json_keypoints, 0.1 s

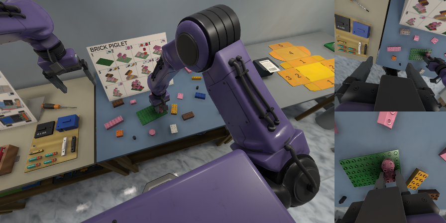R 505 -146 28, 0 0 -100, 15 -99 0, 30. L 560 146 282, 0 0 -100, 0 -100 0, 94. Base. Camera 114 -26 637, 50 -21 -84, -38 -92 0
{"right": {"points": [505.0, -145.7, 147.9, 501.3, -121.0, 27.9, 508.6, -170.2, 27.8]}, "left": {"points": [560.3, 146.2, 402.4, 560.3, 89.2, 282.4, 560.3, 203.2, 282.4]}, "base": [0.0, 0.0, 0.000]}

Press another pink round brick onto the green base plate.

{"right": {"points": [505.1, -145.5, 134.7, 502.1, -125.6, 14.7, 508.0, -165.4, 14.7]}, "left": {"points": [560.4, 146.0, 402.3, 560.4, 89.0, 282.3, 560.4, 203.0, 282.3]}}
